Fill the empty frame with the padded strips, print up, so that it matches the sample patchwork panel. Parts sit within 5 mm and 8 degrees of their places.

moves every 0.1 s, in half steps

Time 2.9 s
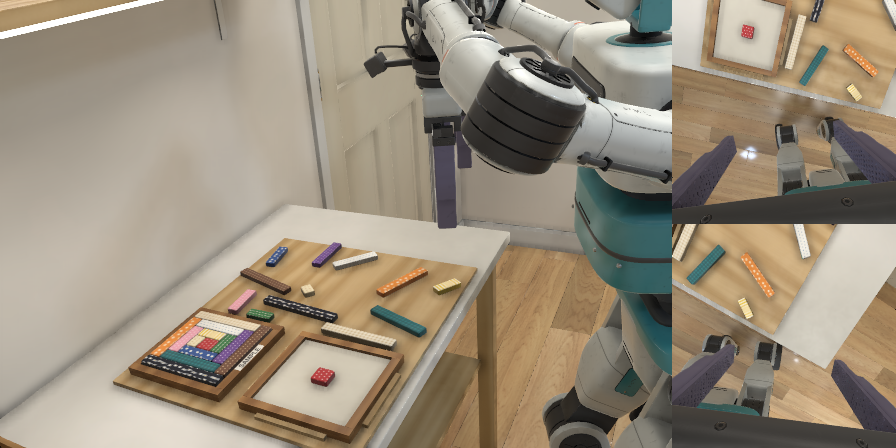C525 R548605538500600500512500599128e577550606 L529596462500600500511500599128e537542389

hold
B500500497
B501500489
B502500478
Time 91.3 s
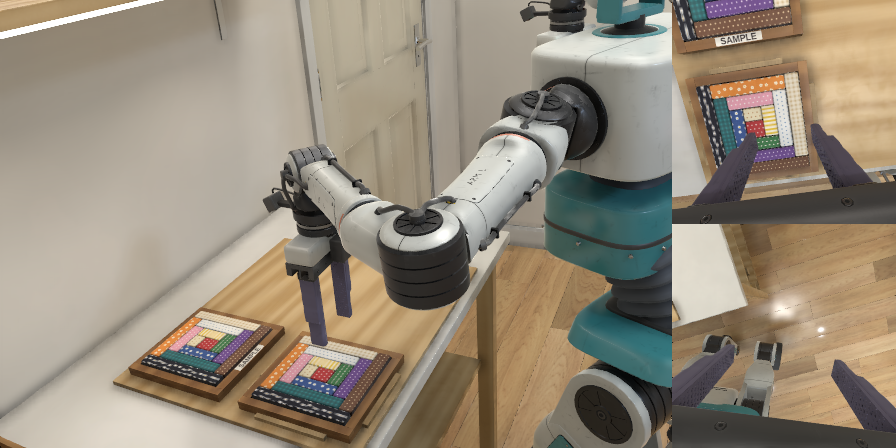C525 R606605577500600500580500560128e676550602 L483644462500600500547500588070e514578394

L556458604
L551462596
L543468584
L531476561
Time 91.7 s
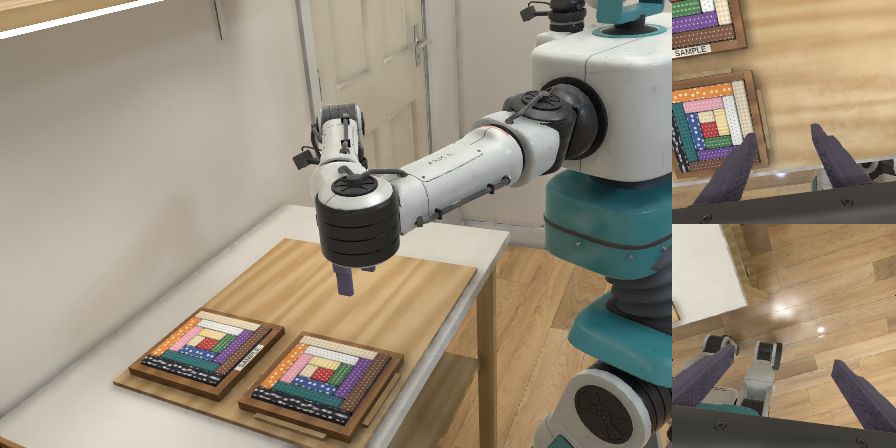C525 R606605577500600500580500560128e676550602 L495636485500600500547501588070e499573408

L520484539
L510492520
L504498507
L500500500500500500500
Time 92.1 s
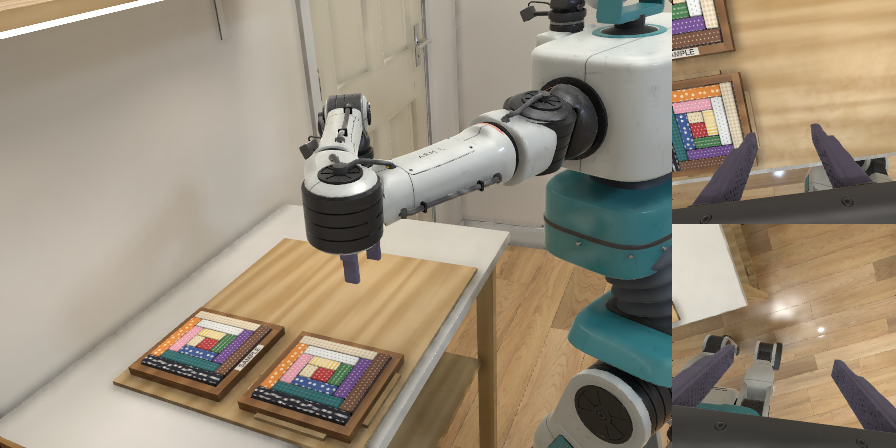C525 R606605577500600500580500560128e676550602 L497634488500600500547500588070e495571413

hold
hold
hold
hold
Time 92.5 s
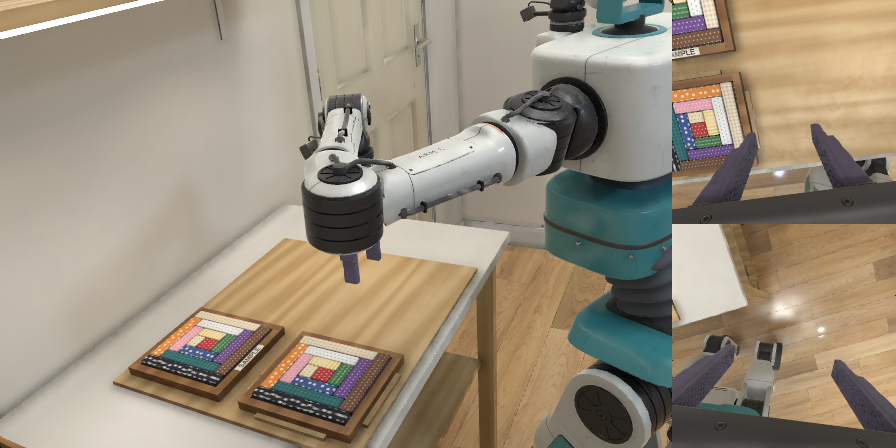C525 R606605577500600500580500560128e676550602 L497634488500600500547500588070e495571413

hold
hold
hold
hold
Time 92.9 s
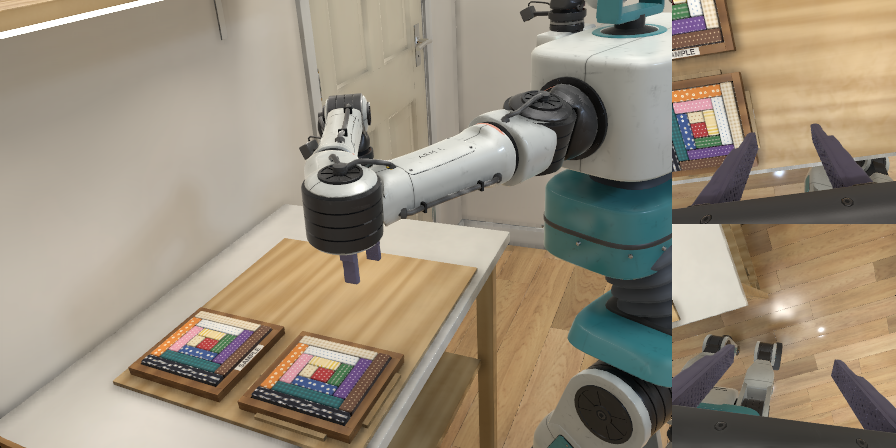C525 R606605577500600500580500560128e676550602 L497634488500600500547500588070e495571413

done
